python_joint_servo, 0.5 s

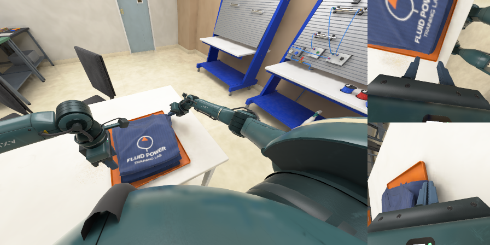R joints 52 27 -55 46 -91 40 4, 678 -209 38, 53 48 -70, 0 -83 -56, 2. L joints 88 35 -96 114 -94 84 -10, 392 102 179, 1 0 -100, -100 -1 -1, 44. Torso joints 402. Base. Camera 102 -34 581, 62 -30 -72, -43 -90 0
right.servo_j([0.910, 0.470, -0.968, 0.801, -1.591, 0.702, 0.075])
right.gripper.move(0.002)
left.servo_j([1.545, 0.615, -1.674, 1.990, -1.645, 1.470, -0.177])
left.gripper.move(0.044)
torso.move(0.402)
base.move(0.000, 0.000, 0.000)

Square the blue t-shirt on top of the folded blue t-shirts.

right.servo_j([0.956, 0.469, -1.034, 0.831, -1.690, 0.703, 0.191])
right.gripper.move(0.000)
